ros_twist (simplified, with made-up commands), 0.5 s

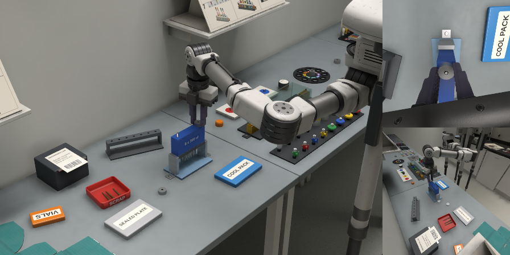R 632 281 146, 0 0 -100, -97 -23 0, 23. Base. Camera -413 1424 1038, 59 -63 -51, -73 -68 0

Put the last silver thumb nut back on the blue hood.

twist: {linear: {x: 0.000, y: 0.003, z: 0.010}, angular: {x: 0.00, y: 0.00, z: 0.02}}
gripper: {position: 0.038}
cmd_vel: {linear: {x: 0.000, y: 0.000}, angular: {z: 0.000}}
